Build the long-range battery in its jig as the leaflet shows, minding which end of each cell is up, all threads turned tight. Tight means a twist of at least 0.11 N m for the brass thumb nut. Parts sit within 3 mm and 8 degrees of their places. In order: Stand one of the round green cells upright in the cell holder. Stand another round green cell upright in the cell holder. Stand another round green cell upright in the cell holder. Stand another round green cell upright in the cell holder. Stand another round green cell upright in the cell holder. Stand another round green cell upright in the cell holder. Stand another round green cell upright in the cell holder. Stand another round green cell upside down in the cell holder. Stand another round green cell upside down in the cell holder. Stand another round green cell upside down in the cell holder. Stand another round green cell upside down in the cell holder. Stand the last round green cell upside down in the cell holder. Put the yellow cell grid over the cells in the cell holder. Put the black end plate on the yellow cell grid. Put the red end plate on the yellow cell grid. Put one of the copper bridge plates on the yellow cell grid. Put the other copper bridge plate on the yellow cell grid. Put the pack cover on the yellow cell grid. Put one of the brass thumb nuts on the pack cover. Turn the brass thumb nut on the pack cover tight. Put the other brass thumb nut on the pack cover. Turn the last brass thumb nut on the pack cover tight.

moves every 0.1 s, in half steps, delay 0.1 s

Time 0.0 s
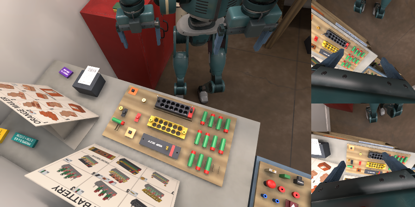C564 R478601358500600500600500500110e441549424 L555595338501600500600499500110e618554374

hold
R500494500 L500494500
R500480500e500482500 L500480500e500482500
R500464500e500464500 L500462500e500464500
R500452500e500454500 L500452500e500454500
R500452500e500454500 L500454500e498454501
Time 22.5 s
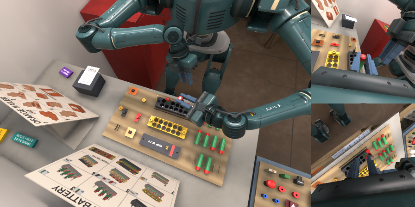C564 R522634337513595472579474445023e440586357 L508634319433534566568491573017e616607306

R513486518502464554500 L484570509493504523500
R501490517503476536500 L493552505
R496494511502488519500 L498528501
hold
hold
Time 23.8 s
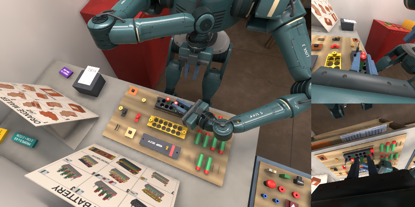C564 R524632340489596473592500462023e454577350 L506647320431529566569500572017e614616309

L500512500
L500514500
L500516500
L500516500
L500510500
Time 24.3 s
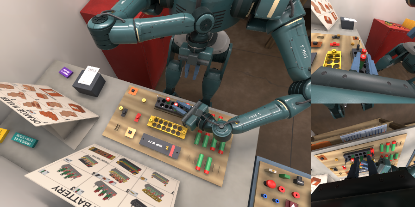C564 R524632340489596473592500462023e454577350 L506650320431529566569500572017e613618310

hold
hold
L500510500
L500520500
L500518500
L500510500498500501510
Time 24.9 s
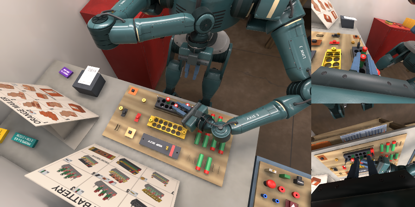C564 R524632340489596473592500462023e454577350 L506653320431529566569500572017e612620310

L500504500498500501506
L500502500
hold
L500498500
L500482500e504484494
L502464495502498495500
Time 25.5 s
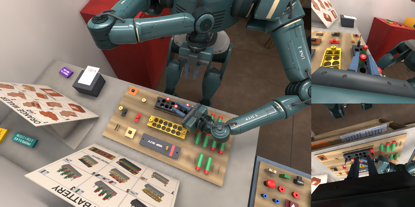C564 R524632340489596473592500462023e454576350 L506654320431529566569501572023e612619310

L513456479508494474500
L524462461516490451500
L536474447518486433500
L539488441521480425500
L541498438518474422500
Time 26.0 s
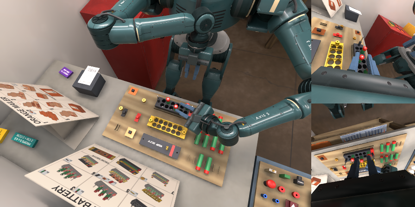C564 R524632340489596473592500462023e454576350 L512645311440547565557468576023e612603304

L539504439514470424500
L541508438510466423500
L541510440508460424500e471440489
L541512440504456426500e467442489
L541516440500454430500
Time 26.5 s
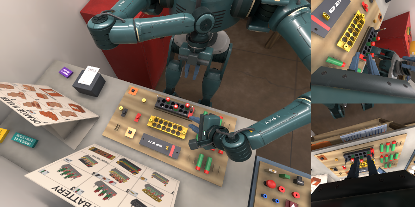C564 R524631340489596473592500462023e454576350 L523646295464574556496439579023e605587300

L541520440494452433500
L539520441491450434500
L542526442487446436500
L543530444483446437500
L541534449480448445500
